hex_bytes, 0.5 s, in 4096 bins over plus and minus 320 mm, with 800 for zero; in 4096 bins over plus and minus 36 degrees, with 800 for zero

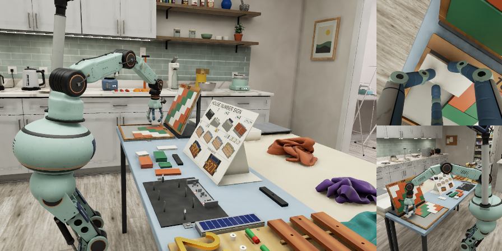R -220 379 1894, -4 99 15, 31 15 -94, 34, tips 0 -16 143, 28 9 146, -28 8 146. Base. Camera 1232, 1 21 98, 100 -3 0

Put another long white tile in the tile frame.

8018188557F27E9803DD6800800800800800800800800800800800800
